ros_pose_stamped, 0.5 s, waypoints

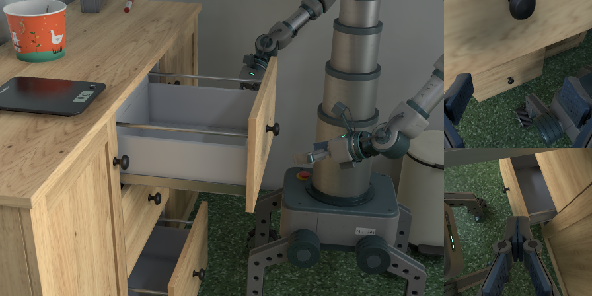R 306 -102 581, 30 70 -65, 95 -30 12, 0. L 111 234 623, 83 -39 -41, -47 -88 -11, 95. Base. Camera 139 1582 1313, 11 -88 -45, -99 -13 1
right_pose: {position: {x: 0.3059, y: -0.1021, z: 0.5806}, orientation: {x: -0.718, y: -0.558, z: -0.366, w: 0.201}}
right_gripper: {position: 0.0000}
left_pose: {position: {x: 0.1113, y: 0.2343, z: 0.6230}, orientation: {x: 0.806, y: -0.233, z: 0.537, w: 0.086}}
left_gripper: {position: 0.0953}
base: {forward: 0.0000, left: 0.0000, turn_left: 0.000}

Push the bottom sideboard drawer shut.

right_pose: {position: {x: 0.3027, y: -0.1020, z: 0.4608}, orientation: {x: -0.719, y: -0.557, z: -0.362, w: 0.203}}
right_gripper: {position: 0.0002}
left_pose: {position: {x: 0.1090, y: 0.2338, z: 0.5045}, orientation: {x: 0.807, y: -0.233, z: 0.536, w: 0.086}}
base: {forward: 0.0001, left: 0.0000, turn_left: 0.000}
